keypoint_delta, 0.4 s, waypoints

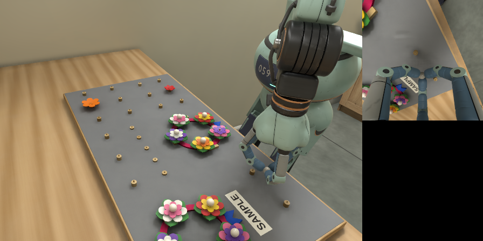R 190 380 389, -1 100 -1, 83 0 -55, 10, tips 0 -14 132, 10 6 132, -11 6 132. Base. Camera 437, 3 56 83, 100 -5 0

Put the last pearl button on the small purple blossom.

R447497620503499499496500504t500501499i498498498m502499498 B500500500
